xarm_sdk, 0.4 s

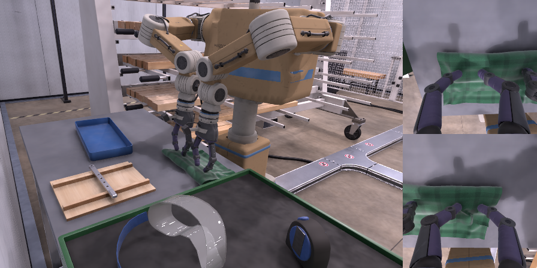R 324 -30 36, 10 -2 -99, -16 -99 0, 30, tips 0 -24 146, 0 23 147. L 347 104 36, 10 -2 -99, -16 -99 0, 29, tips 0 23 146, 0 -23 147. Base. Camera 904 653 459, -66 -66 -37, -72 69 5
right.set_servo_cartesian([324.2, -30.4, 36.4, 179.8, -5.9, -9.2])
right.set_gripper_position(203)
right.move_thumb(0.0, -24.0, 146.3)
right.move_index(0.0, 22.7, 146.5)
left.set_servo_cartesian([346.8, 103.6, 36.4, 180.0, -6.1, -9.0])
left.set_gripper_position(198)
left.move_thumb(0.0, 23.4, 145.7)
left.move_index(0.0, -22.6, 146.6)
base.move(0.0, 0.0, 0.0)

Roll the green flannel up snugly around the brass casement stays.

right.set_servo_cartesian([333.9, -32.3, 37.5, 179.8, -6.0, -9.3])
right.set_gripper_position(207)
right.move_thumb(0.0, -24.0, 146.2)
right.move_index(0.0, 23.5, 146.4)
left.set_servo_cartesian([357.5, 101.4, 37.2, 179.9, -6.1, -9.0])
left.set_gripper_position(202)
left.move_thumb(0.0, 24.0, 145.8)
left.move_index(0.0, -22.4, 146.7)
